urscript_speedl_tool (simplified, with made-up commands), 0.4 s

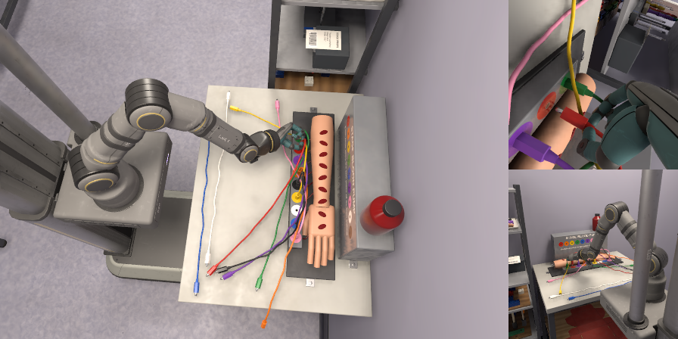R 146 995 463, 85 47 -21, 25 -1 97, 0, tips 15 31 90, 16 46 92, 6 38 53. Base. Camera 1901, -1 94 35, 100 1 0

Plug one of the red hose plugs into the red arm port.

speedl(in_tool([0.017, -0.008, 0.010, -0.05, 0.00, 0.09]), a=5)
rq_move(255)
set_thumb([0.000, 0.000, 0.000])
set_index([0.000, 0.000, 0.000])
set_middle([0.000, 0.000, 0.000])
set_base([0.000, 0.000, 0.000])
